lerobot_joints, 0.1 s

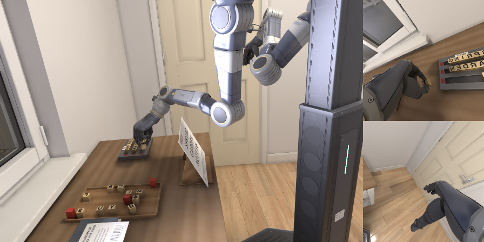R joints -66 50 71 128 -37 -97 -36, 422 -165 335, 0 0 -100, 100 0 0, 96, tips 15 -12 123, 21 106 124, 4 106 125, -13 107 122, -28 104 102. L joints 18 9 -1 81 -41 -75 75, 428 441 88, 5 10 -99, -7 -99 -11, 6, tips 15 -33 124, 15 -62 125, 6 -45 63, -10 -42 56, -22 -41 51. Torso joints 687. Base. Camera -587 724 550, 85 -40 -34, -46 -88 -10
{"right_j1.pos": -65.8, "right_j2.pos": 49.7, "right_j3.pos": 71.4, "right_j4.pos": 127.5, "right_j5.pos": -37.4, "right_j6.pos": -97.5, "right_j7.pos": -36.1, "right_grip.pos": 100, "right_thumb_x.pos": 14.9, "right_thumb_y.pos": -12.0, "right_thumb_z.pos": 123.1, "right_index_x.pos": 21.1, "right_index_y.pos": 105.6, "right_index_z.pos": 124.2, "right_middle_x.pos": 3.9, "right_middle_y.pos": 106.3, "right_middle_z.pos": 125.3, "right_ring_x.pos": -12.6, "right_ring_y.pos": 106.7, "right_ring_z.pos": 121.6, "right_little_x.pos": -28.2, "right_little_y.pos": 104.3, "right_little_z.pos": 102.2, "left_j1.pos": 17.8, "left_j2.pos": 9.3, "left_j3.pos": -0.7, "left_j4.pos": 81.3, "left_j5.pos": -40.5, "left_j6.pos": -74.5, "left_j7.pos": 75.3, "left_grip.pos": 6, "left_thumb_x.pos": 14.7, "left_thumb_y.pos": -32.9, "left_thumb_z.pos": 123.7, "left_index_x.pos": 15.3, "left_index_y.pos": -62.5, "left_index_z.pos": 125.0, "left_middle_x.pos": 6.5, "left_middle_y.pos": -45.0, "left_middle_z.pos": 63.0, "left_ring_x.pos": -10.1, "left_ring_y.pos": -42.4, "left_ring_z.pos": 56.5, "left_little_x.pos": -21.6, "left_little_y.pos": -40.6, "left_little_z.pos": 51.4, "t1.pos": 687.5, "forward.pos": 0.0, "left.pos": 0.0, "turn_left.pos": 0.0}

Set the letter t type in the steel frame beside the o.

{"right_j1.pos": -65.8, "right_j2.pos": 49.7, "right_j3.pos": 71.4, "right_j4.pos": 127.5, "right_j5.pos": -37.4, "right_j6.pos": -97.5, "right_j7.pos": -36.1, "right_grip.pos": 100, "right_thumb_x.pos": 14.9, "right_thumb_y.pos": -12.0, "right_thumb_z.pos": 123.1, "right_index_x.pos": 21.1, "right_index_y.pos": 105.6, "right_index_z.pos": 124.3, "right_middle_x.pos": 3.9, "right_middle_y.pos": 106.3, "right_middle_z.pos": 125.3, "right_ring_x.pos": -12.6, "right_ring_y.pos": 106.7, "right_ring_z.pos": 121.6, "right_little_x.pos": -28.2, "right_little_y.pos": 104.3, "right_little_z.pos": 102.2, "left_j1.pos": 15.4, "left_j2.pos": 15.1, "left_j3.pos": -3.2, "left_j4.pos": 74.2, "left_j5.pos": -39.8, "left_j6.pos": -69.1, "left_j7.pos": 70.8, "left_grip.pos": 0, "left_thumb_x.pos": 16.8, "left_thumb_y.pos": -47.6, "left_thumb_z.pos": 118.5, "left_index_x.pos": 18.2, "left_index_y.pos": -48.3, "left_index_z.pos": 120.2, "left_middle_x.pos": 6.5, "left_middle_y.pos": -45.1, "left_middle_z.pos": 63.0, "left_ring_x.pos": -10.1, "left_ring_y.pos": -43.3, "left_ring_z.pos": 55.5, "left_little_x.pos": -21.6, "left_little_y.pos": -41.6, "left_little_z.pos": 50.4, "t1.pos": 687.5, "forward.pos": 0.0, "left.pos": 0.0, "turn_left.pos": 0.0}
